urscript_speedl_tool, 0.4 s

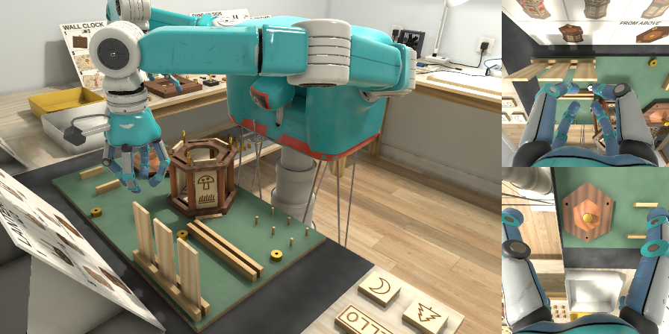R -275 318 981, 1 100 1, -100 1 1, 126, tips 0 -94 108, 94 0 109, 0 92 111, -94 0 109. L -178 328 552, 1 100 1, -100 1 2, 29, tips 0 22 123, 21 0 123, 0 -21 123, -21 0 123. Base. Camera 524, 1 48 88, 100 -2 0

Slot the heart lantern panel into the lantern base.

speedl(in_tool([0.000, 0.000, 0.000, 0.00, 0.00, 0.00]), a=5) # right
rq_move(0) # right
set_thumb([0.000, 0.000, 0.000]) # right
set_index([0.000, 0.000, 0.000]) # right
set_middle([0.000, 0.000, 0.000]) # right
set_ring([0.000, 0.000, 0.000]) # right
speedl(in_tool([0.007, 0.002, 0.002, 0.00, 0.00, -0.01]), a=5) # left
rq_move(195) # left
set_thumb([0.000, 0.000, 0.000]) # left
set_index([0.000, 0.000, 0.000]) # left
set_middle([0.000, 0.000, 0.000]) # left
set_ring([0.000, 0.000, 0.000]) # left
set_base([0.000, 0.000, 0.000])
